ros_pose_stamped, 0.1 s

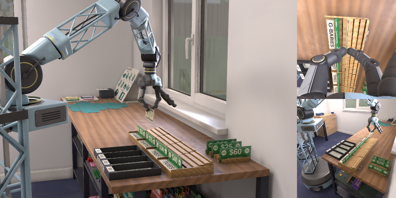R 840 1 174, 0 1 -100, 80 -60 -1, 0, tips 0 -12 175, 30 125 157, 0 11 177, -30 125 157. Base. Camera -819 -1223 539, 79 59 -15, 60 -80 0
pose: {position: {x: 0.8405, y: 0.0006, z: 0.1736}, orientation: {x: -0.893, y: -0.449, z: -0.002, w: 0.005}}
gripper: {position: 0.0000}
thumb: {thumb_x: 0.0000, thumb_y: -0.0115, thumb_z: 0.1753}
index: {index_x: 0.0303, index_y: 0.1245, index_z: 0.1572}
middle: {middle_x: 0.0000, middle_y: 0.0110, middle_z: 0.1775}
ring: {ring_x: -0.0303, ring_y: 0.1249, ring_z: 0.1567}
base: {forward: 0.0000, left: 0.0000, turn_left: 0.000}

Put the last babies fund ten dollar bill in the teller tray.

pose: {position: {x: 0.8275, y: -0.0038, z: 0.1734}, orientation: {x: -0.879, y: -0.476, z: -0.008, w: 0.002}}
gripper: {position: 0.0003}
thumb: {thumb_x: 0.0000, thumb_y: -0.0110, thumb_z: 0.1746}
index: {index_x: 0.0303, index_y: 0.1243, index_z: 0.1579}
middle: {middle_x: 0.0000, middle_y: 0.0086, middle_z: 0.1764}
